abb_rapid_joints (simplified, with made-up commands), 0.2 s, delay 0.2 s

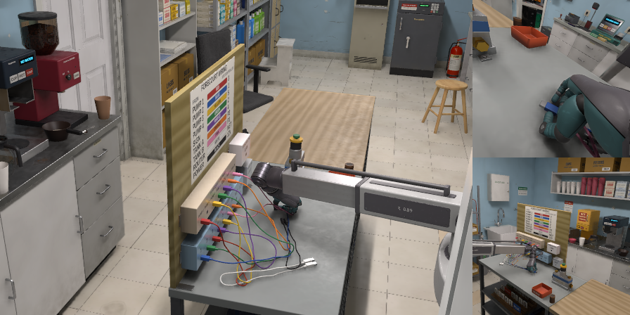R joints 20 84 249 -36 -101 145, 658 -357 0, 13 -30 -95, -94 -34 -2, 8, tips 18 28 105, 18 67 105, 6 36 87, -9 31 78, -18 32 70. Torso joints 628. Base. Camera 354 1509 1028, 24 -89 -40, -96 -27 2
MoveAbsJ [19.9,83.7,249.2,-35.8,-101.3,145.0], v10, fine, tool0;
g_MoveTo 8.0;
Set_thumb [17.6,28.3,104.5];
Set_index [18.0,66.6,105.5];
Set_middle [6.3,36.1,86.8];
Set_ring [-9.0,31.3,78.4];
Set_little [-18.3,32.0,70.1];
Set_torso [628.0];
Set_base [0.0,0.0,0.0];

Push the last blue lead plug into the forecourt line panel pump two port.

MoveAbsJ [19.6,83.4,247.5,-35.7,-101.2,145.4], v40, fine, tool0;
g_MoveTo 8.1;
Set_thumb [17.5,28.1,104.6];
Set_index [17.9,66.7,105.6];
Set_middle [5.5,36.5,86.8];
Set_ring [-9.1,31.2,77.8];
Set_little [-17.4,32.4,71.1];
